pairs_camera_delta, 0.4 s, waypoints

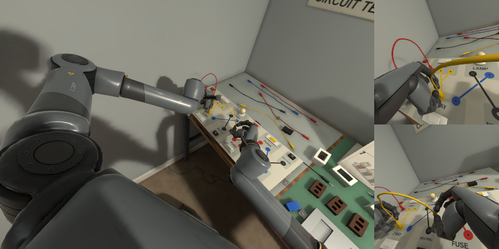R 209 11 618, -39 -24 89, 88 -39 28, 0, tips 16 34 108, 25 55 109, 6 45 64, -14 43 56. L 113 -81 721, 23 65 73, -28 76 -59, 0, tips 16 -36 108, 24 -53 109, 6 -44 65, -13 -41 58. Base. Head 28 52. Camera 1395, 0 -62 -79

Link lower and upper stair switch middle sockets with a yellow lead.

R: position x=+1 y=-1 z=+2 rotation rx=-0.2 ry=+0.0 rz=+0.0 thumb thumb_x=+1 thumb_y=+6 thumb_z=-3 index index_x=+0 index_y=-4 index_z=-2 middle middle_x=+0 middle_y=+0 middle_z=+0 ring ring_x=+0 ring_y=+0 ring_z=+0 | L: position x=+0 y=-5 z=-8 rotation rx=-0.6 ry=-0.5 rz=+0.2 grip=+7 thumb thumb_x=+2 thumb_y=+7 thumb_z=+0 index index_x=+1 index_y=-10 index_z=+0 middle middle_x=+0 middle_y=+0 middle_z=+10 ring ring_x=+0 ring_y=+2 ring_z=+9 | base forward=+0 left=+0 turn_left=+0.0
